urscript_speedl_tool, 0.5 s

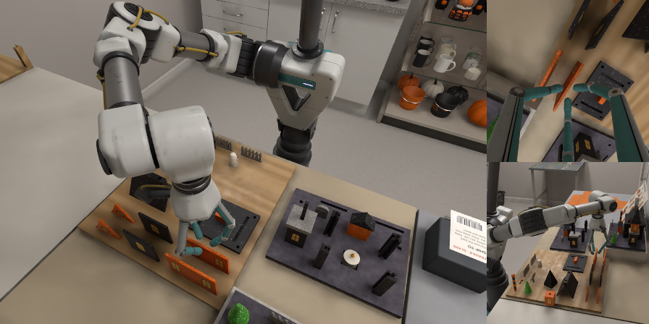R -75 550 278, 0 100 0, 46 0 89, 23, tips 0 -18 199, 16 9 199, -16 9 200. Base. Camera 651, 1 74 68, 100 -1 0

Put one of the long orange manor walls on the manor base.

speedl(in_tool([0.000, -0.001, 0.024, 0.00, 0.00, 0.00]), a=5)
rq_move(237)
set_thumb([0.000, 0.008, -0.001])
set_index([-0.008, -0.004, -0.002])
set_middle([0.009, -0.003, -0.002])
set_base([0.000, 0.000, 0.000])
